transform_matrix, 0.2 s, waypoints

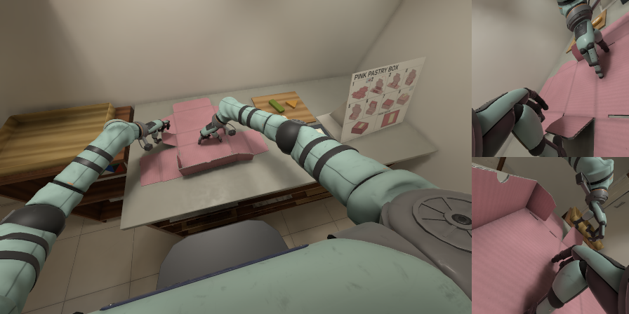R 566 -19 810, 1 2 -100, 10 100 2, 63, tips 13 -14 101, 13 87 104, 5 37 62. L 613 162 858, 19 -14 -97, -77 60 -24, 32, tips 10 -8 91, 13 -68 91, 5 -37 62. Base. Head -14 53. Camera 100 -15 1398, 51 -15 -85, -25 -97 2
right matrix: -0.995 0.097 0.005 0.566 0.097 0.995 0.017 -0.019 -0.003 0.018 -1.000 0.810; gripper: 0.063; thumb: 0.013 -0.014 0.101; index: 0.013 0.087 0.104; middle: 0.005 0.037 0.062
left matrix: -0.613 -0.767 0.193 0.613 -0.790 0.597 -0.137 0.162 -0.010 -0.236 -0.972 0.858; gripper: 0.032; thumb: 0.010 -0.008 0.091; index: 0.013 -0.068 0.091; middle: 0.005 -0.037 0.062
base: 0.000 0.000 0.000
head: -0.250 0.929

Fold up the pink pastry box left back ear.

right matrix: -0.996 0.085 0.000 0.564 0.085 0.996 0.013 -0.021 0.001 0.013 -1.000 0.795; gripper: 0.048; thumb: 0.008 -0.005 0.103; index: 0.017 0.074 0.107
left matrix: -0.604 -0.773 0.196 0.614 -0.797 0.586 -0.145 0.158 -0.003 -0.243 -0.970 0.851; gripper: 0.031; thumb: 0.023 -0.008 0.089
